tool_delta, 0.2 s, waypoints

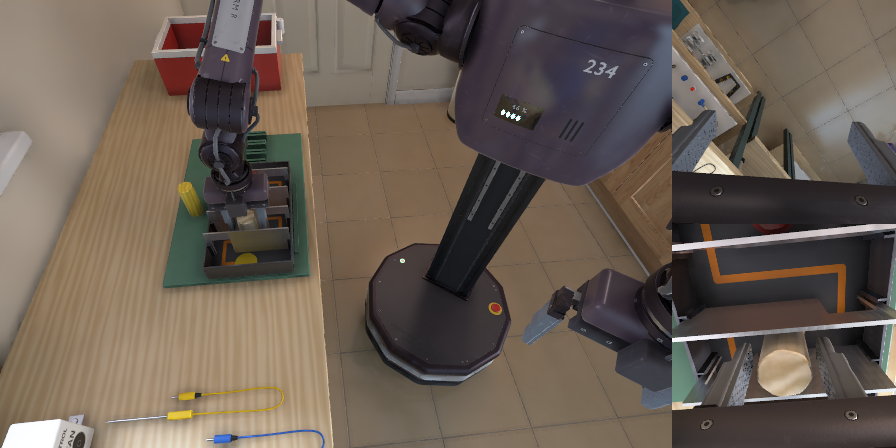R -177 601 446, 0 100 0, 100 0 9, 52. L 272 393 110, 0 100 0, 84 0 -54, 110. Base. Camera 1500, 1 80 59, 100 -1 0

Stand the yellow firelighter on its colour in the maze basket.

R500500477 L500500500500500500500 B500500500
